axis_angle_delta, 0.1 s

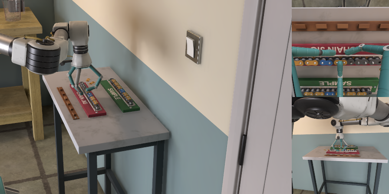R 492 -199 4, 3 0 -100, 55 84 1, 26, tips 0 -20 167, 18 10 167, -15 8 161. Base. Camera 13 -1834 756, 39 83 -40, 91 -41 3

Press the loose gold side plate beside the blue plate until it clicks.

position: -0.5 0.0 -1.3; rotation: -0.07 0.99 0.11 1.6; gripper: 3.3; thumb: 0.0 0.0 0.0; index: 0.0 0.0 0.0; middle: -0.8 0.8 1.6
base: 0.0 0.0 0.0
